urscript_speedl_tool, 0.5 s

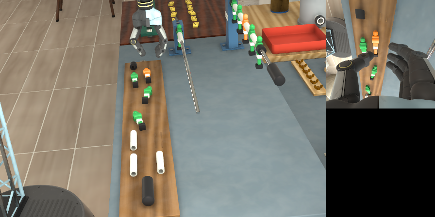R -112 754 1886, 0 100 1, 100 0 9, 37, tips 0 -31 176, 30 29 178, 0 29 177, -30 29 178. Camera 873, -4 48 88, 100 8 0

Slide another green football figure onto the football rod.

speedl(in_tool([-0.100, -0.125, 0.099, 0.00, 0.01, -0.03]), a=5)
rq_move(193)
set_thumb([0.000, 0.000, 0.000])
set_index([0.000, 0.000, 0.000])
set_middle([0.000, 0.000, 0.000])
set_ring([0.000, 0.000, 0.000])
